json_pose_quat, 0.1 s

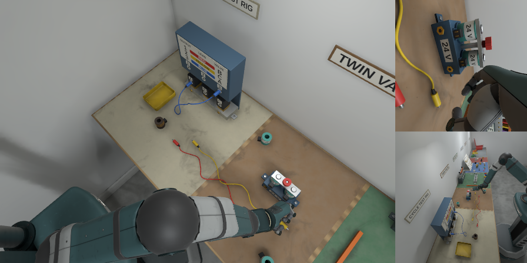R 545 -344 909, 5 -60 -80, 100 9 0, 17, tips 17 25 106, 17 69 107, 7 43 74. Camera 322 -241 1803, 26 37 -89, 72 -69 -8
{"arm": {"position": [0.545, -0.344, 0.909], "rotation": [0.235, 0.642, 0.698, -0.214], "gripper": 0.017, "thumb": [0.017, 0.025, 0.106], "index": [0.017, 0.069, 0.107], "middle": [0.007, 0.043, 0.074]}}

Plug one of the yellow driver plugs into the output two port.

{"arm": {"position": [0.546, -0.344, 0.893], "rotation": [0.235, 0.641, 0.699, -0.213]}}
